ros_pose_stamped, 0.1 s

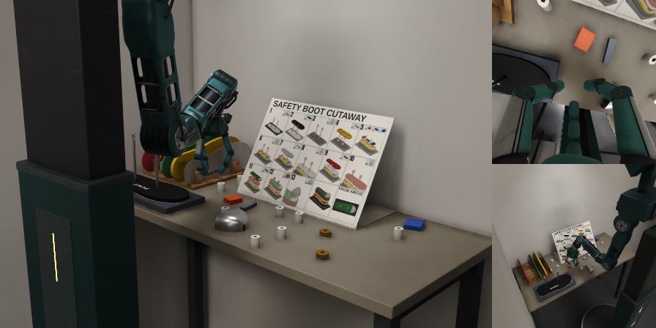R 397 132 176, 0 -1 -100, -32 -95 1, 37, tips 0 -27 153, 24 14 153, -23 13 152. Base. Camera -824 -1047 662, 73 63 -27, 65 -76 0
pose: {position: {x: 0.3971, y: 0.1319, z: 0.1762}, orientation: {x: 0.987, y: -0.163, z: -0.001, w: 0.005}}
gripper: {position: 0.0374}
thumb: {thumb_x: 0.0000, thumb_y: -0.0270, thumb_z: 0.1526}
index: {index_x: 0.0235, index_y: 0.0136, index_z: 0.1528}
middle: {middle_x: -0.0233, middle_y: 0.0134, middle_z: 0.1524}
base: {forward: 0.0000, left: 0.0000, turn_left: 0.000}

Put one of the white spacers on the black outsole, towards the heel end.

pose: {position: {x: 0.3955, y: 0.1093, z: 0.1742}, orientation: {x: 0.989, y: -0.146, z: 0.002, w: 0.007}}
gripper: {position: 0.0377}
index: {index_x: 0.0234, index_y: 0.0132, index_z: 0.1532}
middle: {middle_x: -0.0241, middle_y: 0.0140, middle_z: 0.1528}
